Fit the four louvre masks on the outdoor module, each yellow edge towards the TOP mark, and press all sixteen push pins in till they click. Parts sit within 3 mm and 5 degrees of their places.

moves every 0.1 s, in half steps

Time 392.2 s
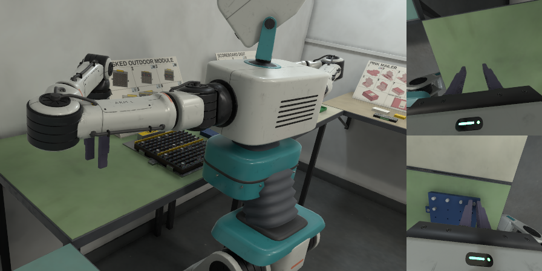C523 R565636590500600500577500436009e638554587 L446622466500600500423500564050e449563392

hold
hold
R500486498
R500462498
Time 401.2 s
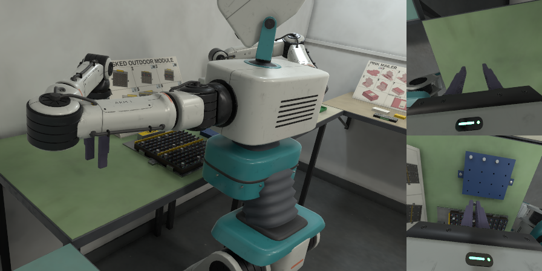C523 R525624577500600501577500436008e596539595 L446622466500600500423500564050e449563392

R461502404
R459500406
R459500406e423482475
R461502408
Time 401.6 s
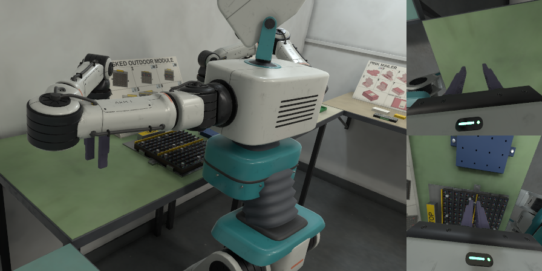C523 R516624556500600500577500436008e579536591 L446622466500600500423500564050e449563392

R464504413
R471508430
R481514456
R490516478
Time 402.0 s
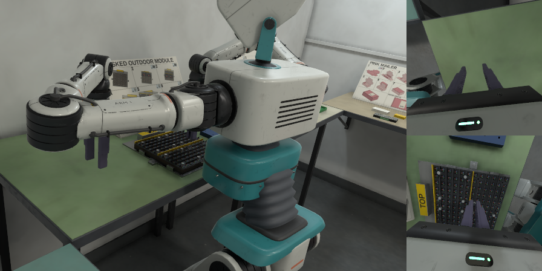C523 R510626541500600500577500436008e566535585 L446622466500600500423500564050e449563392

R495514491
R498510498
hold
hold
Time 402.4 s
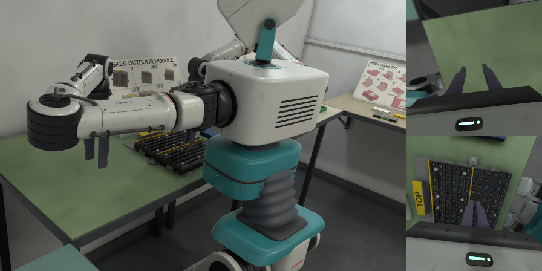C523 R509628539500600500577500436008e564536585 L446622466500600500423500564050e449563392

hold
R502502502
R502506502
R502510500
R500510500
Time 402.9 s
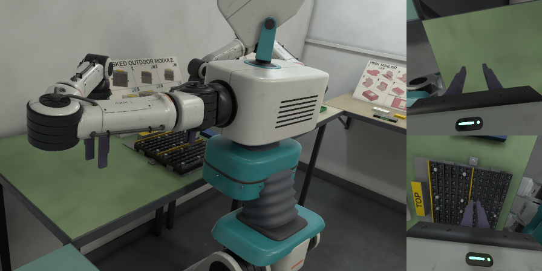C523 R510630540500600500577500436008e564537585 L446622466500600500423500564050e449563392

R500510500
R500510500
hold
hold
